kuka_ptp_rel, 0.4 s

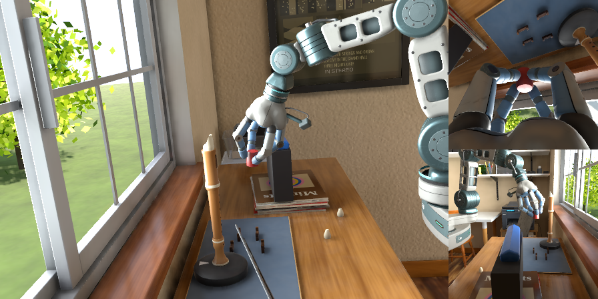R joints -47 68 5 107 1 43 -44, 587 -46 248, 39 -17 -91, 87 40 30, 26, tips 0 -20 156, 23 0 156, 0 25 156, -21 0 156. Torso joints 577. Base. Camera 524 1025 536, 13 -96 -24, -99 -11 -9

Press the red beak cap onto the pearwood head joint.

PTP_REL {A1 0.02, A2 -8.34, A3 1.31, A4 -15.88, A5 1.38, A6 15.72, A7 1.28}
GRIP(11.1)
